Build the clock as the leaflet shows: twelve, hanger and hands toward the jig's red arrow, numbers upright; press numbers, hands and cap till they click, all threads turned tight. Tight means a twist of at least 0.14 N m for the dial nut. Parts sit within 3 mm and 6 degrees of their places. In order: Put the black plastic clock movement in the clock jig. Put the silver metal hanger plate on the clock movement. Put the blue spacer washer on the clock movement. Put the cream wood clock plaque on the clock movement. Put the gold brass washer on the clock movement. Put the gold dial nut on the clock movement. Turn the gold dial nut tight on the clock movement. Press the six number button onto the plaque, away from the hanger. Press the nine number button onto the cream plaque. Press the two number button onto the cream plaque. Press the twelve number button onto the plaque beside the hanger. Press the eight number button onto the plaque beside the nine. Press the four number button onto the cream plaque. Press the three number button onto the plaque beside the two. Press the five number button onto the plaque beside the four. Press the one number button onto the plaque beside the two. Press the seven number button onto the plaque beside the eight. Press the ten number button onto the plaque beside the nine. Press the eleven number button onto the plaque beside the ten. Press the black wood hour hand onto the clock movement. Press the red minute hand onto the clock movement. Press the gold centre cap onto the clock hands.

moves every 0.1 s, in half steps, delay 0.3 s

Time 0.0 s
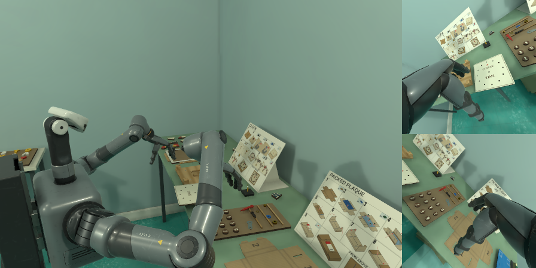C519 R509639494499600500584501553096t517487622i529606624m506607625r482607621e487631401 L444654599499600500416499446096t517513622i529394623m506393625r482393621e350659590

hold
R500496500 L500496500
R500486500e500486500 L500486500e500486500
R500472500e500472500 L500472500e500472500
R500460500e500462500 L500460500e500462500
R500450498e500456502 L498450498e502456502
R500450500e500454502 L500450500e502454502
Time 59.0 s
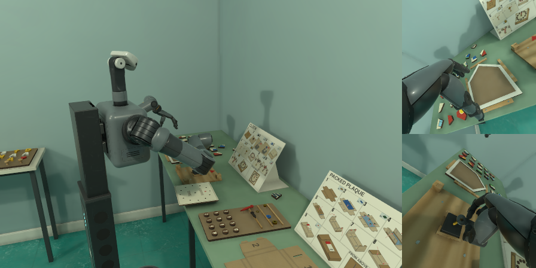C519 R489696672500600500485500599005t517529608i525557609m506545565r487542558e493642559 L435660743500600500409500459096t517513622i529394623m506393625r482393621e346641683

R500510502502498500500
R500512500
R500512500
R498512500
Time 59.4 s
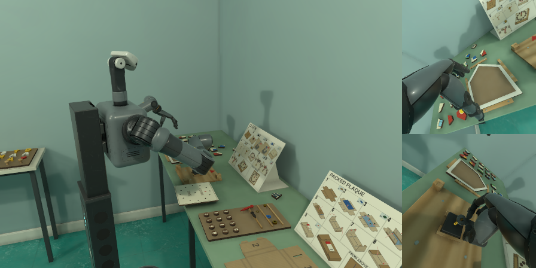C519 R490698673500600500484500599005t517529608i525557609m506545565r487542558e493642560 L435660743500600500409500459096t517513622i529394623m506393625r482393621e346641683

R498510500
R500510500
R500510500
R500512500
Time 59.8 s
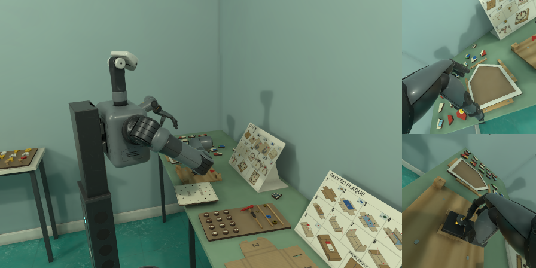C519 R489701673500600501484499599005t517529608i525557609m506545565r487542558e492643560 L435660743500600500409500459096t517513622i529394623m506393625r482393621e346641683

R500512500
R500510500
R500510498
R500512498
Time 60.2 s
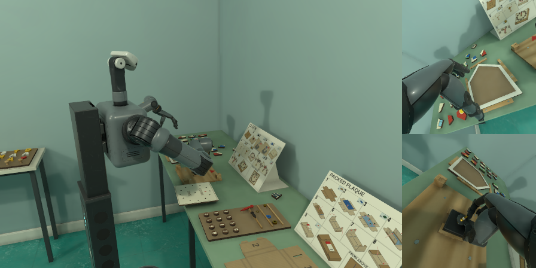C519 R489703673500600501484499599005t517529608i525557609m506545565r487542558e491644561 L435660743500600500409500459096t517513622i529394623m506393625r482393621e346641683

R502512500
R500512500
R500510500
R500500500
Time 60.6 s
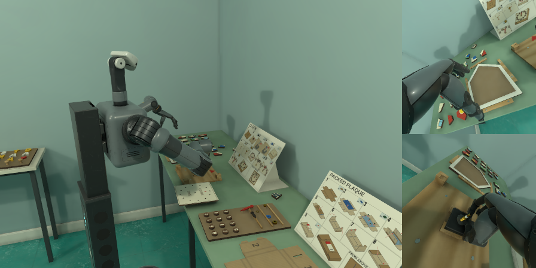C519 R490706673500600501484499599005t517529608i525557609m506545565r487542558e490645561 L435660743500600500409500459096t517513622i529394623m506393625r482393621e346641683

hold
R500500500
hold
hold
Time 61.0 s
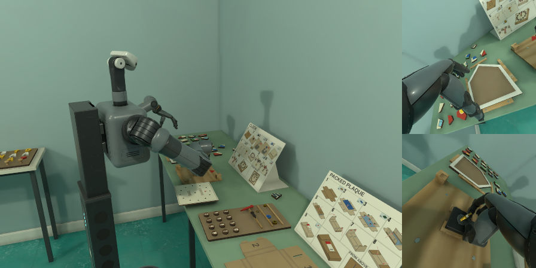C519 R490706673500600501484499599005t517529608i525557609m506545565r487542558e490645561 L435660743500600500409500459096t517513622i529394623m506393625r482393621e346641683

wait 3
R502500502
hold
R500502502
R496502503
R496500501
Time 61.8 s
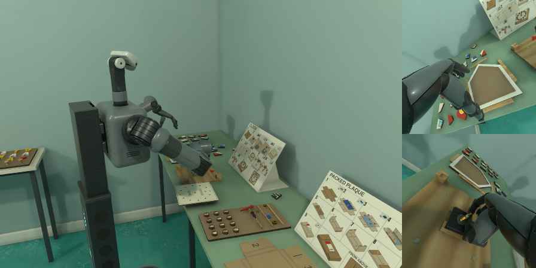C519 R490706673500600501484499599005t517529608i525557609m506545565r487542558e490645561 L435660743500600500409500459096t517513622i529394623m506393625r482393621e346641683

R496500499
R497502496
R499502496
R501500496
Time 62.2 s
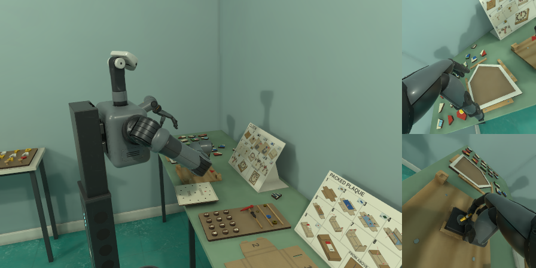C519 R489706673500600501484499599005t517529608i525557609m506545565r487542558e490645561 L435660743500600500409500459096t517513622i529394623m506393625r482393621e346641683

R504500497
R504502499
R504500501
R503500504
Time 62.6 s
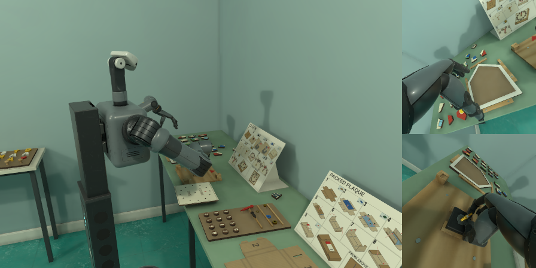C519 R489706673500600501484499599005t517529608i525557609m506545565r487542558e490645560 L435660743500600500409500459096t517513622i529394623m506393625r482393621e346641683

R501500504
R498500500
hold
R498502498
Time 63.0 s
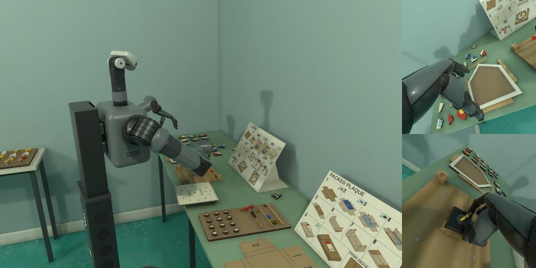C519 R490706673500600501484499599005t517529608i525557609m506545565r487542558e490645561 L435660743500600500409500459096t517513622i529394623m506393625r482393621e346641683

hold
hold
hold
hold
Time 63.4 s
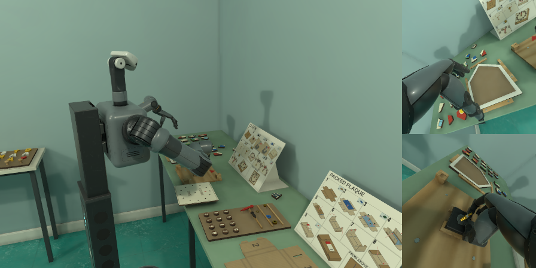C519 R490706673500600501484499599005t517529608i525557609m506545565r487542558e490645561 L435660743500600500409500459096t517513622i529394623m506393625r482393621e346641683

R500504500
R500506500
R500508500
R500500500
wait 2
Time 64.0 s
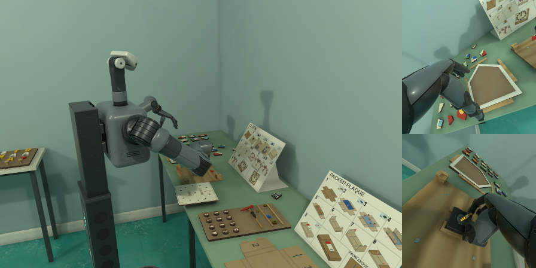C519 R490706673500600501484499599005t517529607i525558609m506545565r487542558e490645561 L435659743500600500409500459096t517513622i529394623m506393625r482393621e346641683

hold
hold
hold
hold
R502500502
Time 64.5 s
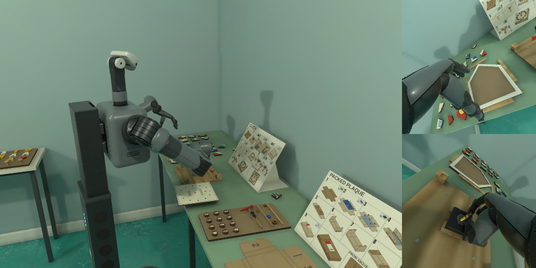C519 R489706673500600501484499599005t517529608i525557609m506545565r487542558e490645561 L435660743500600500409500459096t517513622i529394623m506393625r482393621e346641683

hold
R500502502
R496502503
R496500501
R496500499
R497502496t502505498
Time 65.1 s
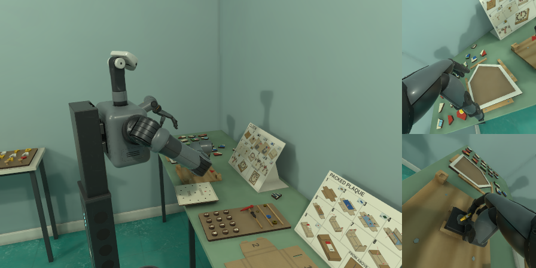C519 R490706673500600501484499599005t517529608i525557609m506545565r487542558e490645561 L435660743500600500409500459096t517513622i529394623m506393625r482393621e346641683

hold
R501500496
R503500495
R504500499
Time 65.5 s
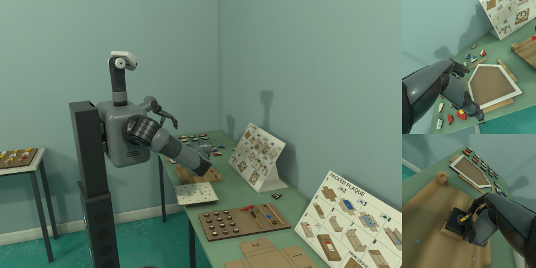C519 R489706673500600501484499599005t517530608i525558609m506545565r487542558e490645561 L435660743500600500409500459096t517513622i529394623m506393625r482393621e346641683

R505502503
R503500504
R501500504
R498500500
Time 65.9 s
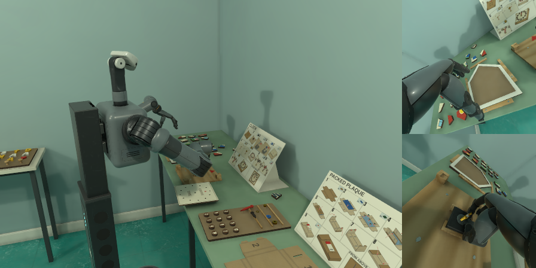C519 R490706673500600501484499599005t518529608i525558609m506545565r487542558e490645561 L435660743500600500409500459096t517513622i529394623m506393625r482393621e346641683

hold
R498502498
hold
hold
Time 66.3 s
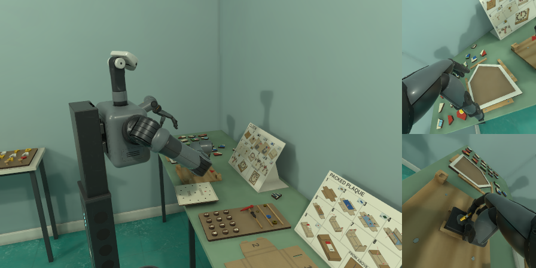C519 R490706673500600501484499599005t518529608i525558609m506545565r487542558e490645561 L435660743500600500409500459096t517513622i529394623m506393625r482393621e346641683

hold
R500506500
R500508500
R500500500
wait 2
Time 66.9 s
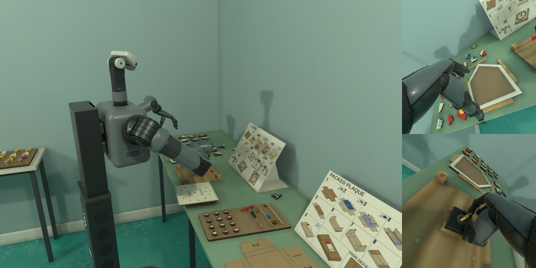C519 R490706673500600501484499599005t518530607i525558609m506545565r487542558e490645561 L435659743500600500409500459096t517513622i529394623m506393625r482393621e346641683

hold
hold
hold
hold
R502500502
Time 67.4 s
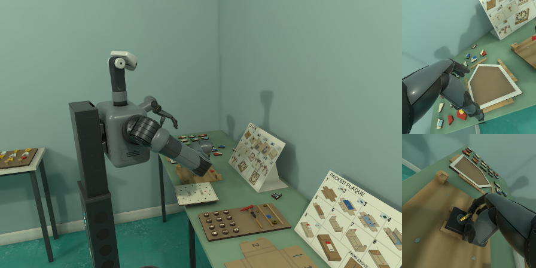C519 R490706673500600501484499599005t518530608i525558609m506545565r487542558e490645561 L435660743500600500409500459096t517513622i529394623m506393625r482393621e346641683

R505500503
R501502504
R496500503
R494500501
R494502499
R494502497
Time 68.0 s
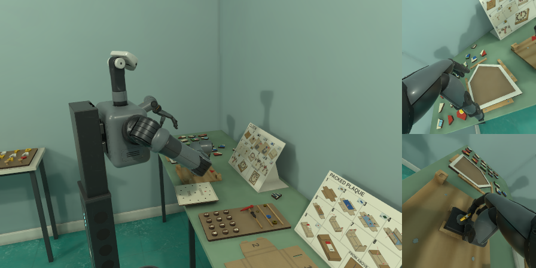C519 R490706673500600501484499599005t518529608i525557609m506545565r487542558e490645561 L435660743500600500409500459096t517513622i529394623m506393625r482393621e346641683

R495502495
R499500494
R503500495
R506502499
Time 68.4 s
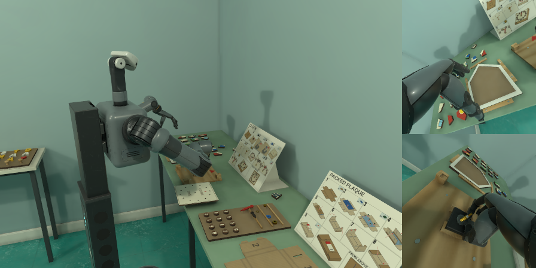C519 R489706673500600501484499599005t517530608i525558609m506545565r487542558e490645561 L435660743500600500409500459096t517513622i529394623m506393625r482393621e346641683

R506502501
R505500503
R503500506
R499500504
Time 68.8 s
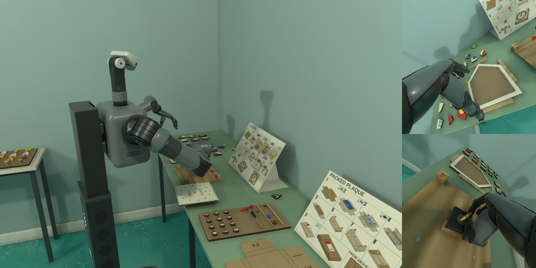C519 R490706673500600501484499599005t518530608i525558609m506545565r487542558e490645561 L435660743500600500409500459096t517513622i529394623m506393625r482393621e346641683

R496502499
hold
hold
hold
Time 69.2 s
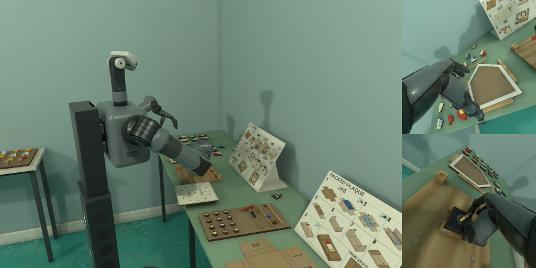C519 R490706673500600501484499599005t518529608i525558609m506545565r487542558e490645561 L435660743500600500409500459096t517513622i529394623m506393625r482393621e346641683

hold
R500506500
R500508500
R500500500
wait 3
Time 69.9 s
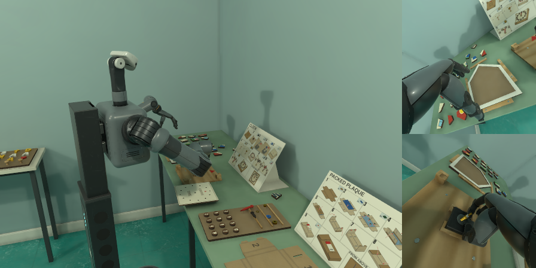C519 R489706673500600501484499599005t518530608i525558609m506545565r487542558e490645561 L435659743500600500409500459096t517513622i529394623m506393625r482393621e346641683

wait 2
Rt500503499i499496498
Rt500501500i500499500
Rt500499500i500501500
Rt500498500i500502500
Rt500497500i500503500
Rt500497500i500503500
Rt500494500i501508500m500500502r500500501
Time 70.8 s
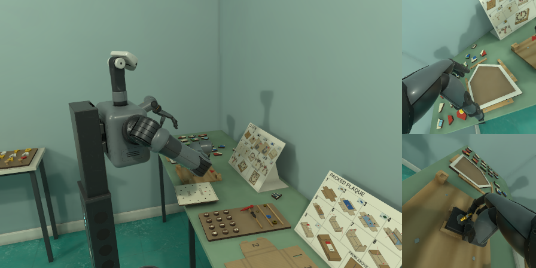C519 R490706673500600501484499599005t518529608i525558609m506545565r487542558e490645561 L435660743500600500409500459096t517513622i529394623m506393625r482393621e346641683

Rt500493501i501512500m500499505r500499505
Rt500496500i501509500m500499507r500498506
Rm500500507r500499506
Rt499500500i500499500m500500505r500499504
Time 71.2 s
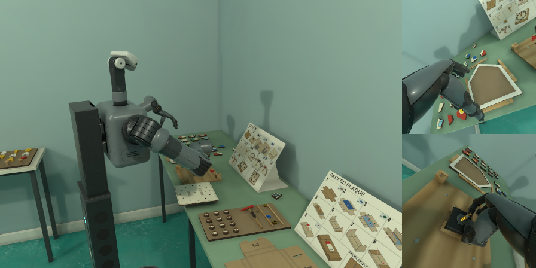C519 R490706673500600501484499599014t518524607i525564609m506544566r487542558e490645561 L435660743500600500409500459096t517513622i529394623m506393625r482393621e346641683

Rt500501500m500500503r500500503
Rt500503499i500497499m500500501r500500501
Rt500505499i500496498m500500497r500500497
R500498498t500501500i500501500m500500501r500500501
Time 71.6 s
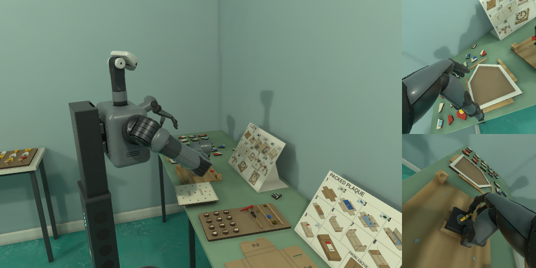C519 R490706673500600501484499599018t517522608i526569609m506544574r487540566e490645561 L435660743500600500409500459096t517513622i529394623m506393625r482393621e346641683

R500494498i500502501r500500501
R500488500i500502501
R500476500
R500464500
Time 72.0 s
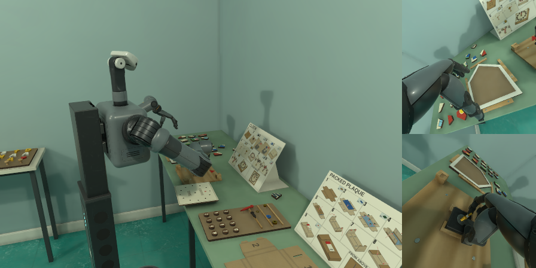C519 R490706673500600501484499599015t518524607i526569609m506543574r487540566e490645561 L435660743500600500409500459096t517513622i529394623m506393625r482393621e346641683

R500456500
R502452498
R510452484
R524456466500502500500
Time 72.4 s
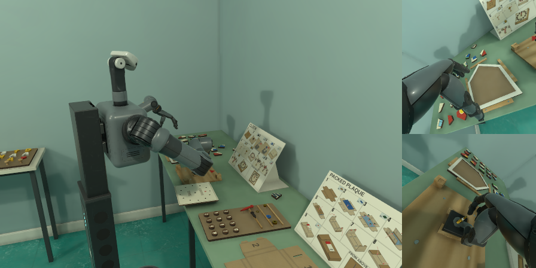C519 R489699673500600501484499599016t517523607i526569609m506544575r487540566e492643560 L435660743500600500409500459096t517513622i529394623m506393625r482393621e346641683

R544474435498504500500
R562490409498506500500
R570500395500506500500
R572502393500506502500
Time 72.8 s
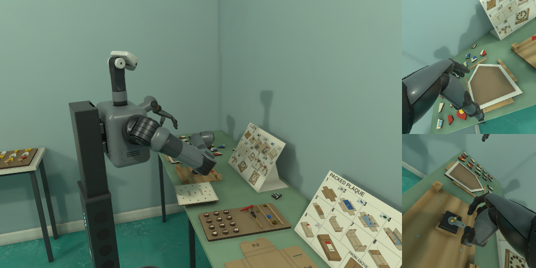C519 R495690666500600500486500599016t517523607i526569609m506544575r487540566e496641552 L435660743500600500409500459096t517513622i529394623m506393625r482393621e346641683

R570500395498506502500
R570500395498506500500
R569502398498506500500e502468415
R570502395498506500500
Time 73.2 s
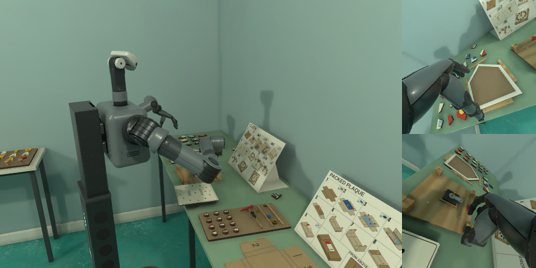C519 R510690643500600501491499600016t517523607i526569609m506544575r487540566e499639530 L435660743500600500409500459096t517513622i529394623m506393625r482393621e346641683

R570500395498506500500
R570500395500506500500
R570500395500506500500
R571500397498506500500
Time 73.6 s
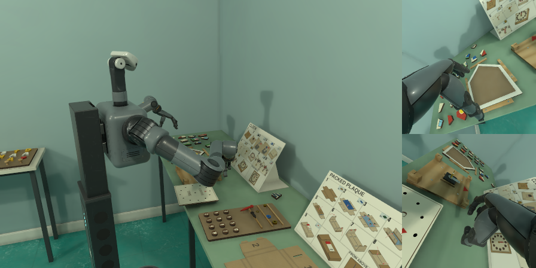C519 R525690620500600500495500600016t517523607i526569609m506544575r487540566e498632513 L435660743500600500409500459096t517513622i529394623m506393625r482393621e346642683

R571500397498506500500
R570500395498506500500
R568500396498506500500
R570500395498506500500
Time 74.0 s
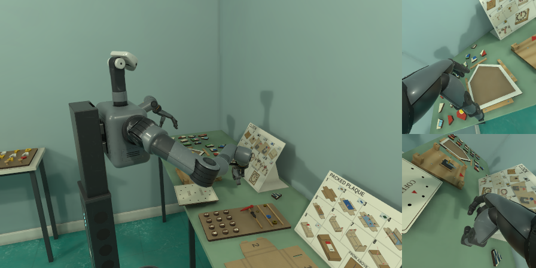C519 R541690597500600500500500600016t517523607i526569609m506544575r487540566e495625500 L435660743500600500409500459096t517513622i529394623m506393625r482393621e346642683

R570500395500506500500
R571502397500506500500e497486490
R569514400498506500500e502494502
R562526409498506500500
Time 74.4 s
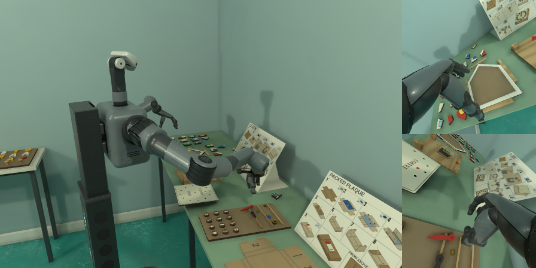C519 R556690575500600500504500600016t517523607i526569609m506544575r487540566e492621494 L435660743500600500409500459096t517513622i529394623m506393625r482393621e346642683

R540550438
R520566469
R507560491
R502542500
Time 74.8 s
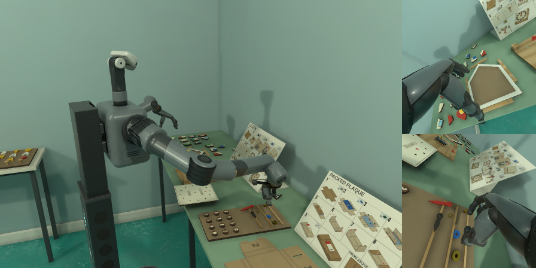C519 R568696556500600500508500600016t517523607i526569609m506544575r487540566e493622496 L435660743500600500409500459096t517513622i529394623m506393625r482393621e346641683

R500522502
R498506500500502500500
hold
hold
